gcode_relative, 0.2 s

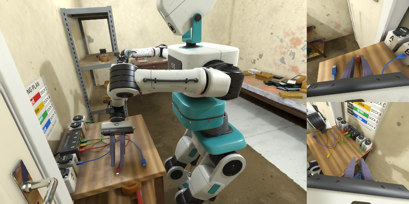R 461 -300 182, 48 52 -71, 74 -68 0, 19. L 436 176 31, 10 74 -67, 99 -14 -1, 25. Base. Camera 347 692 511, -13 -90 -41, -98 17 -7

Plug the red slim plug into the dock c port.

T2 G91 G1 X0.1 Y2.8 Z-10.3 A-0.2 B-0.4 C-0.3 S24.7
